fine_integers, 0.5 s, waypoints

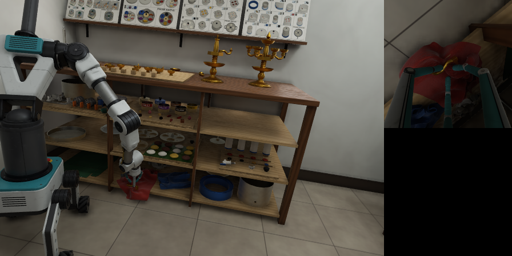R 357 -470 94, 48 2 -88, 88 5 48, 29, tips 0 -21 199, 18 10 199, -18 11 199. Base. Camera -1095 -475 1016, 92 -23 -33, -21 -97 10
35666,-46983,9382,18917,19974,5103,2910,0,-2116,19905,1780,1014,19933,-1840,1053,19922,0,0,0

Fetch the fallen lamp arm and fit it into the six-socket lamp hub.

36187,-46939,8299,19499,20918,3904,2896,0,-2109,19902,1810,1027,19942,-1792,1133,20001,27,10,-2
